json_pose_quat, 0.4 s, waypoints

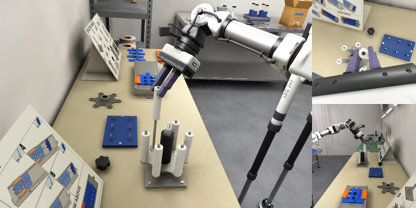R 792 -65 255, 59 13 -80, 23 -97 1, 22. Camera 1017 438 546, -34 -78 -52, -93 36 7
{"arm": {"position": [0.792, -0.065, 0.255], "rotation": [0.034, -0.941, -0.111, -0.316], "gripper": 0.022}}

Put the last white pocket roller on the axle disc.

{"arm": {"position": [0.793, -0.065, 0.200], "rotation": [0.037, -0.941, -0.110, -0.319], "gripper": 0.000}}
